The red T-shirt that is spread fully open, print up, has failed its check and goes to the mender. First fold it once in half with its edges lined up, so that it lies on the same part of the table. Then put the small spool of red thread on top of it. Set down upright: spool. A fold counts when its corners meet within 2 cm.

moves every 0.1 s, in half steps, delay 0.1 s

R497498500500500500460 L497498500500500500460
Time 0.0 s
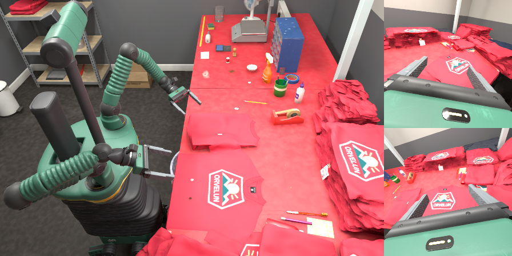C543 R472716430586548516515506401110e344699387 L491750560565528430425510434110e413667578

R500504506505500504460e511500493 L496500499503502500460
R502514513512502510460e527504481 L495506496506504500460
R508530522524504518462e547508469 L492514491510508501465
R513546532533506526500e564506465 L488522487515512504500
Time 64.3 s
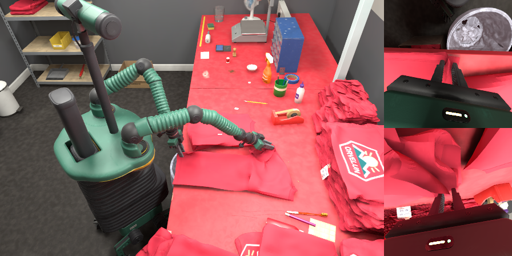C543 R606812544577560522472500596022e492724518 L472814534525596492531500595022e425693587

R491492550 L476494537500514497500
R493480546500500500500 L477482533498518496500
R492462538500500503500 L483464530498520493500
R488436521499500504500 L491442523496524492500
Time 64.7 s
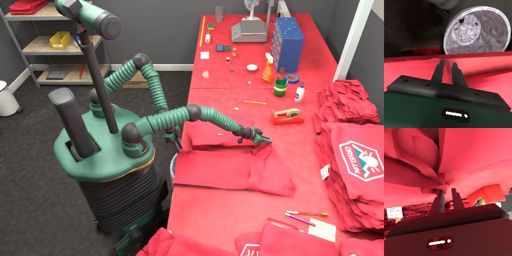C543 R606811554577559523471500596022e490725524 L468813542527596488541500591022e420690594

R481418504498500509500 L499426517494530492500
R467420499497500513500 L508430515494534492500
R459430496496500515500 L518444513494534492500
R449440496493500518500 L525456513494536495500
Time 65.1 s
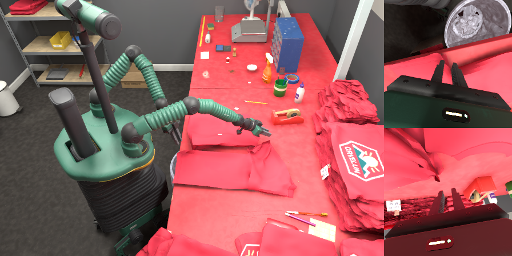C543 R602797557574563522472500596022e488711522 L468800546529593479559500581022e410682603

R444446495493500520500 L530462515494536495500
R441448495495502522500 L530464515494534495500
R443452493495502519500 L527468512494532495500
R453460494496500515500 L518472510495528496500
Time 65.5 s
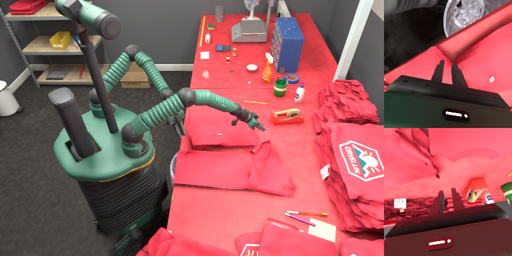C543 R592786556566573519472500596022e484696517 L474792549526591469577500563022e407690617

R467470496498500512500 L512478508497520497500
R483482499499500507500
L502494501498502499500
hold
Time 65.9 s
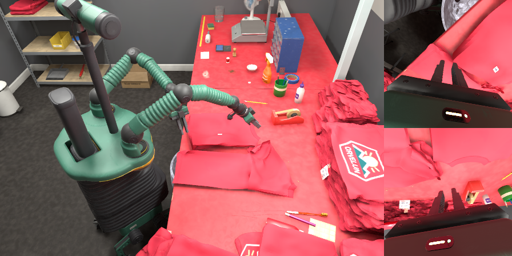C543 R585780555560578517473500596022e481689514 L477788551522590463586500551022e406696623

hold
hold
R499506486500500497478 L494504485502490501478
R501516467 L493512471505480504500
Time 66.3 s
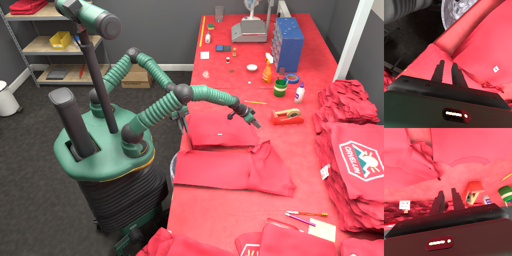C543 R585780555559579517473500596022e481689514 L477788551523590462586500551022e406697623

R506524450501500496500 L493516455506472505500e529468444
R509526442 L493518447505468507500e532466431
R509526440501500496500 L490518444505466507500e531462416
R508526438502500494500 L490518444508464506500e529466410
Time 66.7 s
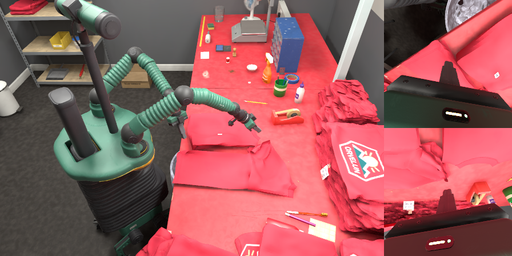C543 R586785546561577517473500596000e483690510 L476792543525592470575501566000e411690612

R506528440502500494500 L488518446508464506500
R505530444502500494500 L489520448505464507500
R507534448501500493500 L489528454505464507500
R506542455 L488536458505464507500
